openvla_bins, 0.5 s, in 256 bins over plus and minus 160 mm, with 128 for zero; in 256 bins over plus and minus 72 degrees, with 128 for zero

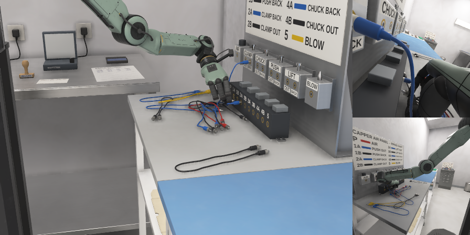R 189 -49 1559, 31 95 10, -2 11 -99, 0, tips 19 42 130, 25 66 133, 8 54 76, -14 52 68. Base. Camera 477, -1 -95 -32

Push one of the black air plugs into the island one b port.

133 127 129 128 128 128 0 128 128 128 128 128 128 128 128 128 128 128 128 128 128 128
